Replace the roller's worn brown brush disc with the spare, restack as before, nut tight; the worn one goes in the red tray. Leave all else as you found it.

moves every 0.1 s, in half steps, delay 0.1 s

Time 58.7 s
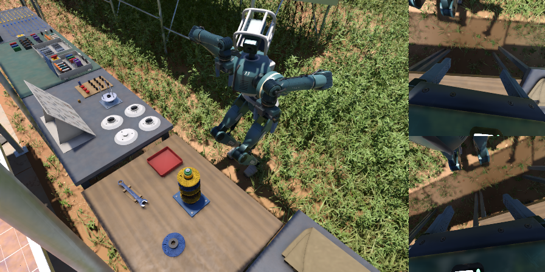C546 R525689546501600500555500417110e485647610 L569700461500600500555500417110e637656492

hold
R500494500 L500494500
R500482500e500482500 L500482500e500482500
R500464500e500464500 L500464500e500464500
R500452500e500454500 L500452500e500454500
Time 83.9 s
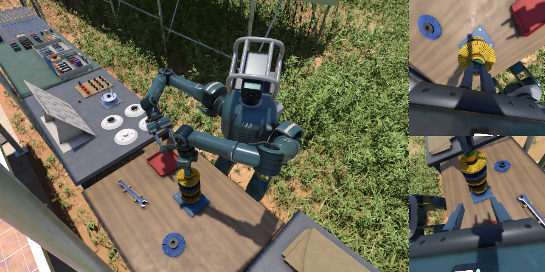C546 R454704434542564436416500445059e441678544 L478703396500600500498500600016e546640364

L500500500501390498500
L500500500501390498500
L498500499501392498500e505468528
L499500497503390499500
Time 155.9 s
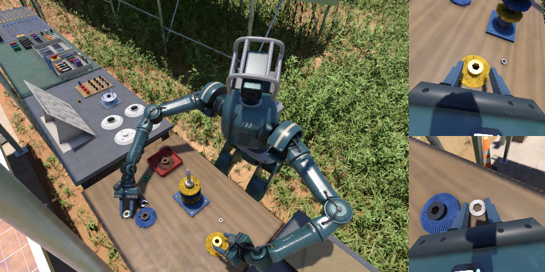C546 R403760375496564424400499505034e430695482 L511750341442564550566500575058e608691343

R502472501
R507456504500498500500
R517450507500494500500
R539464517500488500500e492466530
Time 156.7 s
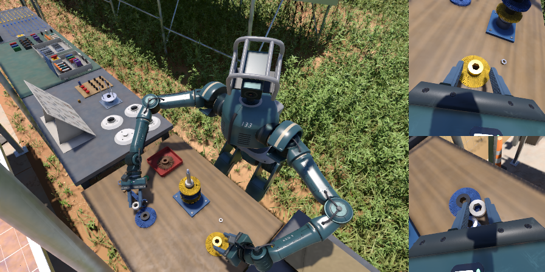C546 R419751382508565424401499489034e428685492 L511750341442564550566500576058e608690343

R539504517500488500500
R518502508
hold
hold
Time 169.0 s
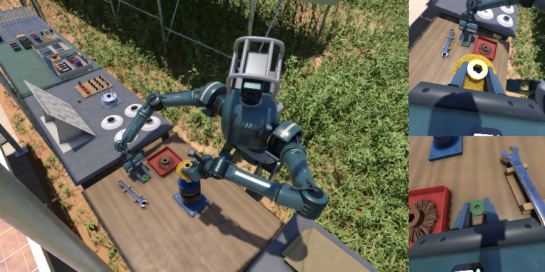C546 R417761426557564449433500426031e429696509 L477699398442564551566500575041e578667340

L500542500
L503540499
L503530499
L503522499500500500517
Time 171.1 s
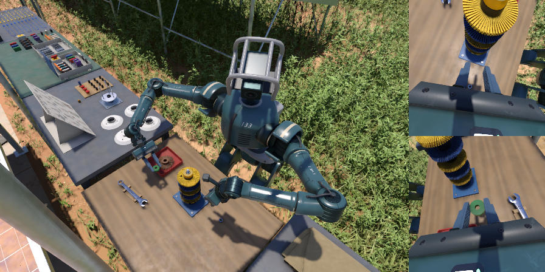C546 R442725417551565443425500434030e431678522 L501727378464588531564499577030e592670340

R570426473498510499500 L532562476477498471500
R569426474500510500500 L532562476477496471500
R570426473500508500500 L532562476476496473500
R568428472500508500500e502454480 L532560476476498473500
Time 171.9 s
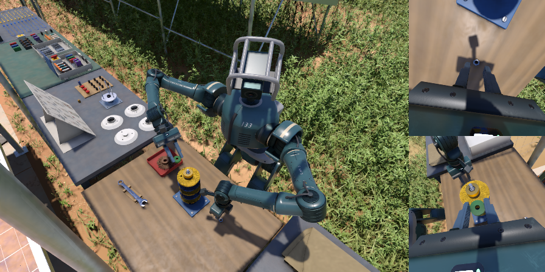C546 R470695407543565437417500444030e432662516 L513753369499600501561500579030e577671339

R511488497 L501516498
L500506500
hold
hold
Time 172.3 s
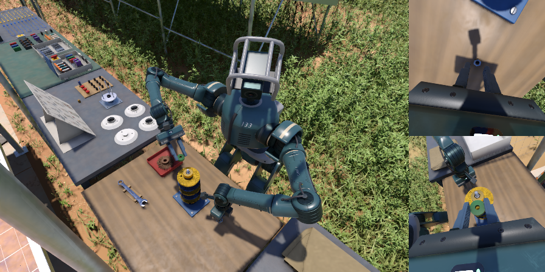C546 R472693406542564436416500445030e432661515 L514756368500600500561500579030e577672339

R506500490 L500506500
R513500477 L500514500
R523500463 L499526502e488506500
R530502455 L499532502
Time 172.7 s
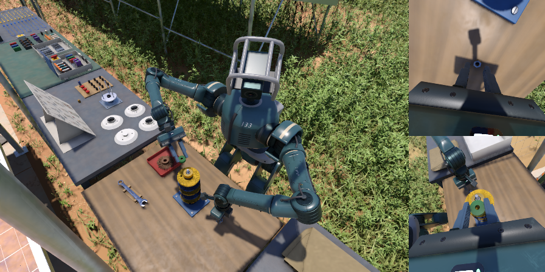C546 R474693403542564436416500445030e432660513 L513758369500600500561500579030e576673339

R527506460 L499528502
R518510471 L500518500500498500470
R509514484 L501508503
R505518491
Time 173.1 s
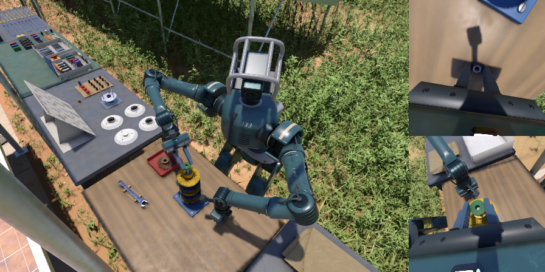C546 R479694396542564436417500445030e432657503 L513763369500600500560500580023e574675339

R502520497 L500500500
R500520500
R499522502
R499526502
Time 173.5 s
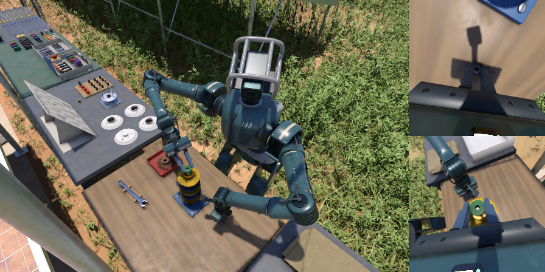C546 R479698395542564436416500445030e432658501 L513763369500600500560500580016e574675339

R498532499
R500522500502500501528
hold
R500504500
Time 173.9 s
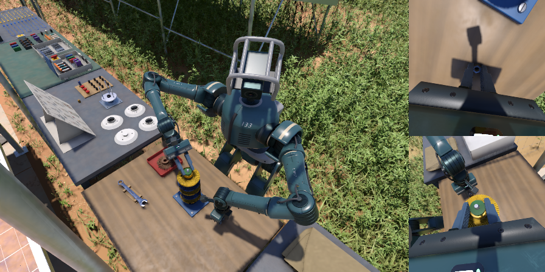C546 R479703395542564436416500445037e431659501 L513763369500600500560500580016e574675339

hold
hold
hold
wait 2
R492498510 L500488500
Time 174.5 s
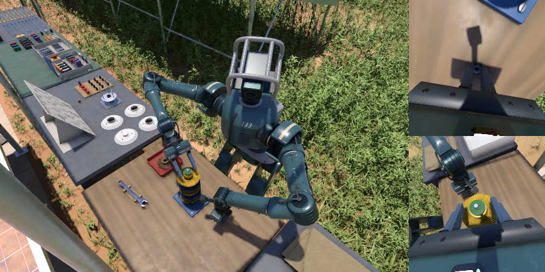C546 R479704395542565436416500445058e431659501 L513764369500600500560500580016e574675339

R485494523 L500470500
R469490547e502512558 L499440502500498500500
R454492562500500500480 L498416503500492500500
R438504562503498502500 L498398508500482500500
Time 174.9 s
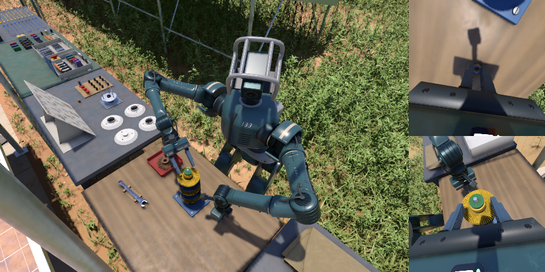C546 R474702402542565436416500445058e431662512 L513754369500600500559500581016e577670340

R425520548508494507500 L495392509501472498500e515446511
R416540524511490509500 L494390510501468498500e508446514
R409556507514488512500 L492388514501466498500e507446516
R409564495516488513500 L489392515500464500500e501448519
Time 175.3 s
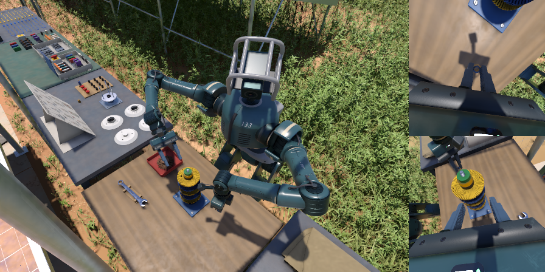C546 R460706410542569441419499442051e431667518 L512734371500600500544500590016e580661341

R406564491516490513500 L484394516500464500500e495448520
R406566491516490513500 L477406524501462498500e481452522
R408564492515488515500 L469420531501462498500e470454525
R406564491515488515500 L460434535500462500500e459456528
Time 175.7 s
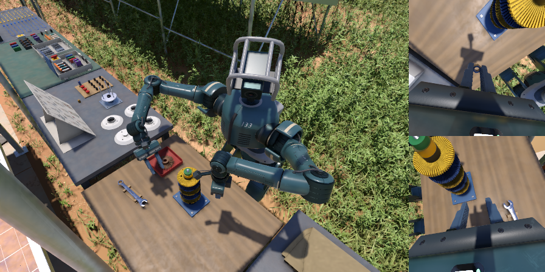C546 R440720408540579453424499435038e429670509 L509712375500600500518500598016e578650346

R406564491516488513500 L453448540500462500500e451460530
R405564493516488513500 L447462546502462501500e444462535
R408564492515490515500 L440472549502460501500
R414558493513490514500 L437482552500460500500
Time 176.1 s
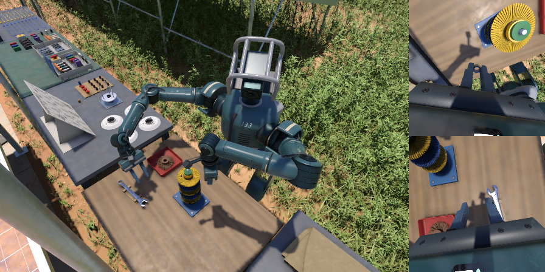C546 R420734406536587465431500428038e428675495 L499700383500600500489500599016e568641352

R423550494511490513500 L432490556500462500500
R444536494509494509500 L432496556500464500500
R466520495506498506500 L438498550502466501500
R483508497 L454500536502476501500
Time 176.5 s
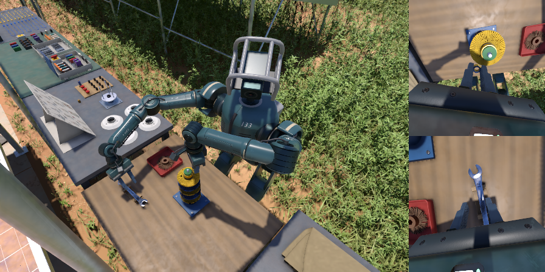C546 R405745405531592475436500423038e430681481 L485697395500600500462501592016e552637362

R496502500501500503500 L471500523500478500500
L487500511500446500500
L496500503500410500500e506472526
R500500500 L500500500502392501500
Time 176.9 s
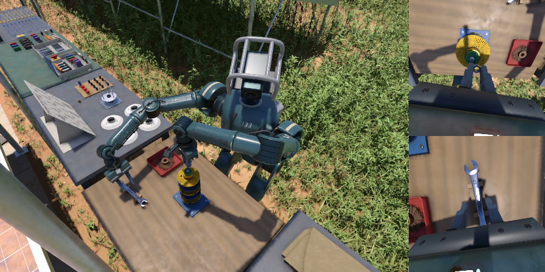C546 R403746405529593476436500423038e430681478 L477697400500600500438500579016e545635368

L500500500501388498500
L500500500501388498500
L500500500501396498500
L502500501500434500500
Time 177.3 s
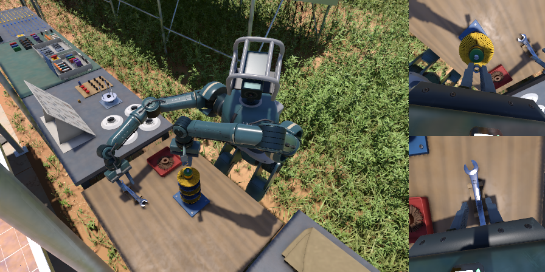C546 R403746405529593476436500423038e430681478 L477697400500600500400500509016e547628375

hold
hold
hold
L500504491500500500500
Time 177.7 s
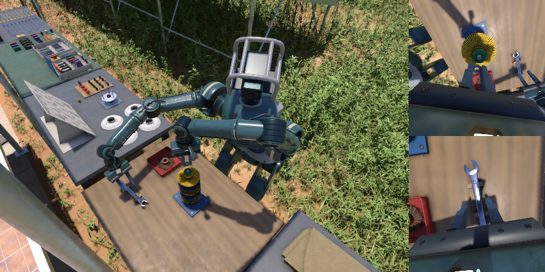C546 R403746405529593476436500423038e430681478 L478697400500600500402500480016e548626377

L502508485
L502512480
L501514482503500499500
L500514488
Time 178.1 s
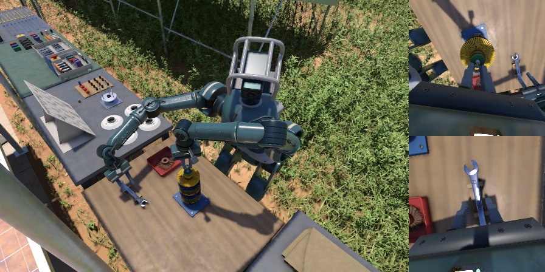C546 R403746405529593476436500423038e430681478 L478699397500600500402500480016e548627376

L498514495500500500500
L499514497
L500512500
hold
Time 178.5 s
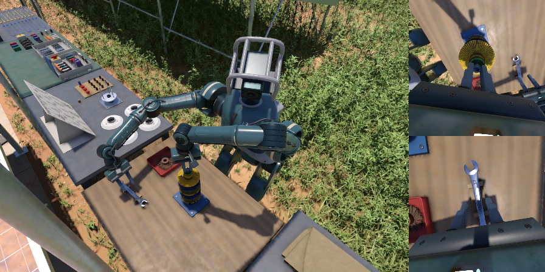C546 R403746405529593476436500423038e430681478 L478702396500600501402500480016e548628374

L498504499500506500500
L498506499500544500500
L498506499499584502500e497520477
L498506499499602502500
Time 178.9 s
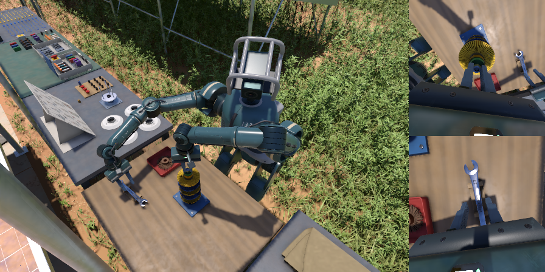C546 R403746405529593476436500423038e430681478 L478702396500600500400500510016e547631372

L500504500499606502500
L501504498499608502500
L501504498499610502500
L501504498499608502500e494526478
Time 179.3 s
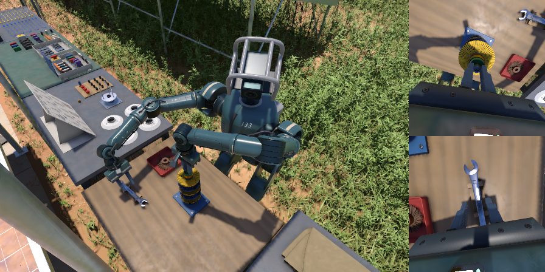C546 R403746405529593476436500423038e430681478 L478702396500600500436500577016e546637366

L501504498499608502500
L501504498499608502500
L501504498500608500500
L502504497500606500500e495526484
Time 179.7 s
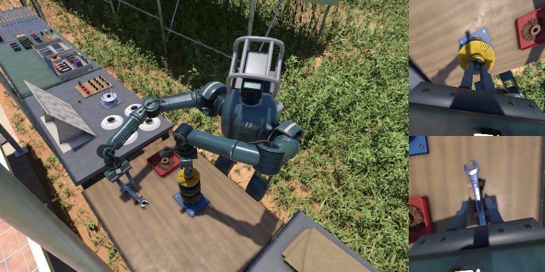C546 R403746405529593476436500423038e430681478 L478702396500600500500500600016e545641363

L502504497499608502500
L502504497499606502500
L502504497499608502500
L502504497499608502500e494524490
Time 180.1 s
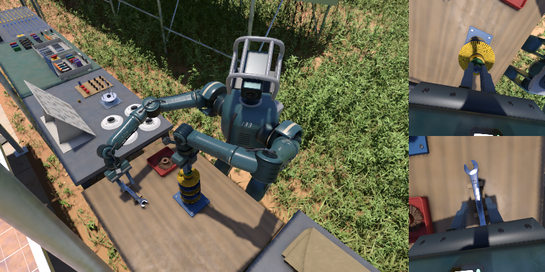C546 R403746405529593476436500423038e430681478 L478702397500600501570500571016e544647360

L500504496499608502500
L500504496497608501500
L501504494497606501500
L500504496499608502500e495520493
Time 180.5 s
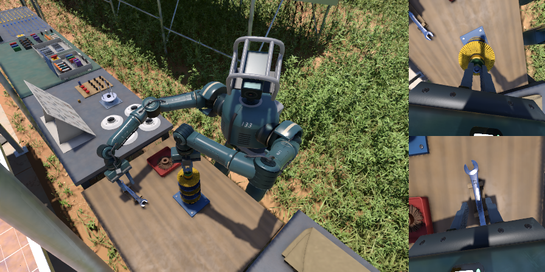C546 R403746405529593476436500423038e430681478 L478702397500600501600500500016e542652358

L500504496499606502500
L500504496499608502500
L498504495499608502500
L498504495499608502500e496518495
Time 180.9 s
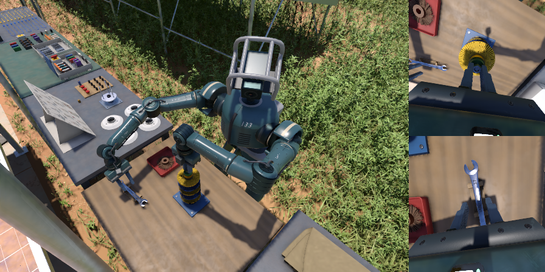C546 R403746405529593476436500423038e430681478 L478702397501600501563500423016e541658356

L498504495498600503500
L498504495499562502500
L498504495499524502500
hold
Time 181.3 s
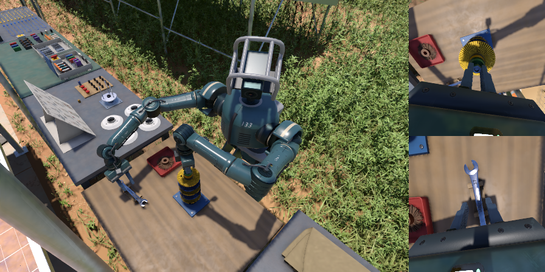C546 R403746405529593476436500423038e430681478 L478702397500600501521501402016e540660356

hold
L498504495500500500510
L498504495500500500508
hold
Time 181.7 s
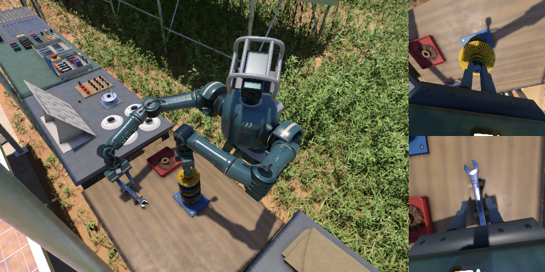C546 R403746405529593476436500423038e430681478 L478703396500600501521501402024e540660355

hold
L501498503498492499500
L501498503498456499500
L501500503500416500500
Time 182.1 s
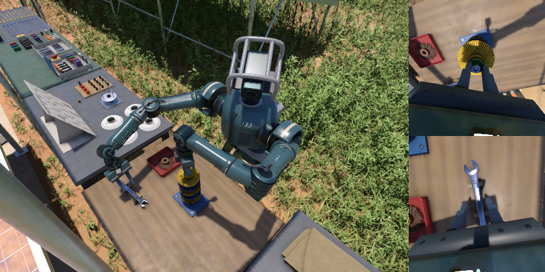C546 R403746405529593476436500423038e430681478 L478703396501600500527500404024e540660356

L500500500500396500500
L500498500501392498500e508474507
L499498502501390498500
L501498503501390498500
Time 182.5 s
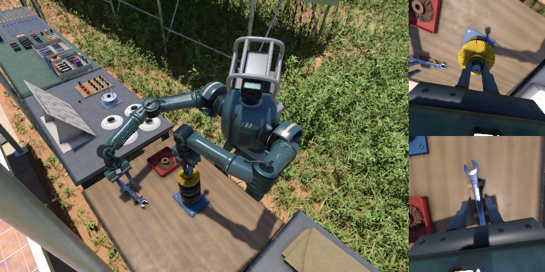C546 R403746405529593476436500423038e430681478 L478703396500600500585500448024e541656357

L502500501501390498500
L500500500500392500500
L500500500500392500500
L500500500501390498500e509472509
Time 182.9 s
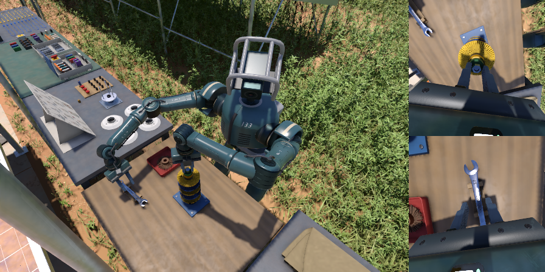C546 R403746405529593476436500423038e430681478 L478702396500600500593500536024e543651358

L500500500501392498500
L500500500500392500500
L500500500500390500500
L500500500501390498500
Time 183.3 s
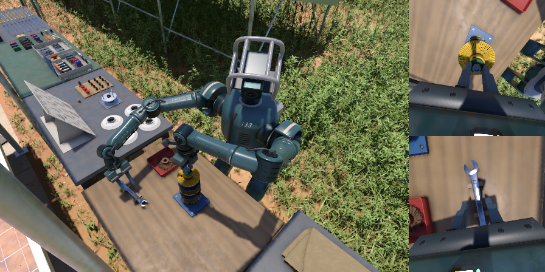C546 R403746405529593476436500423038e430681478 L478702396500600500548500588024e544646360

L500500500501392498500e508470518
L500500500501392498500
L500500500501390498500
L500500500501390498500
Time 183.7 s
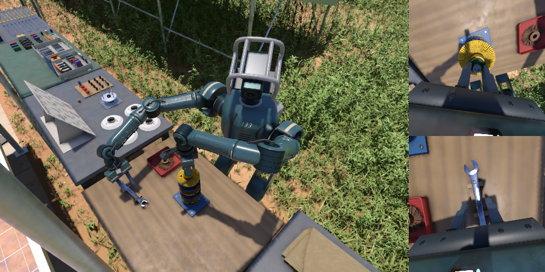C546 R403746405529593476436500423038e430681478 L478702396500600501470500595024e546640363

L500500500501392498500
L500500500500390500500e508466527
L500500500500390500500
L499500502501392498500
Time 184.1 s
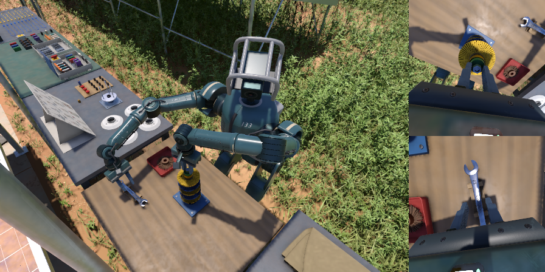C546 R403746405529593476436500423038e430681478 L478702396500600500406500535024e547632370

L500500500501392498500
L500500500501392498500
L500500500501392498500
L500500500501398498500
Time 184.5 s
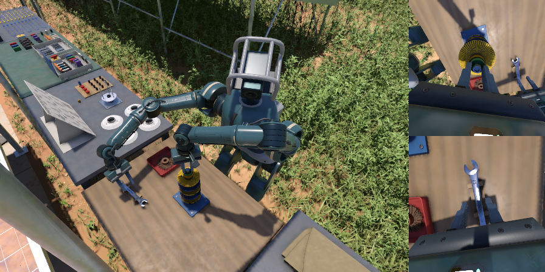C546 R403746405529593476436500423038e430681478 L478703396500600500410500457024e548627376

L500500500501436498500
L500500500
hold
L500500500500500500486
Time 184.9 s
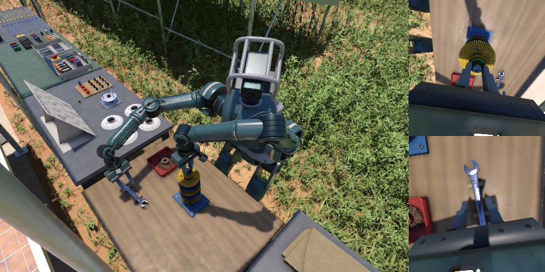C546 R403746405529593476436500423038e430681478 L478702396500600501426501433024e548625379

hold
hold
L500500500
hold
L500500500500502500493
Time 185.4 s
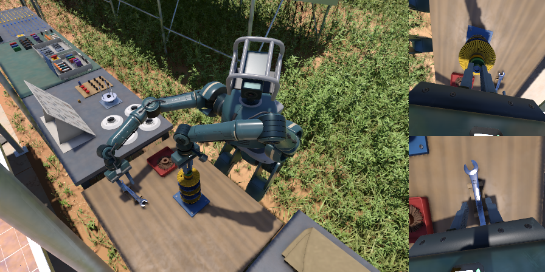C546 R403746405529593476436500423038e430681478 L478702396500600501426501433017e548625379

hold
hold
L500500500500546500500
L500500500499590502500e498520471
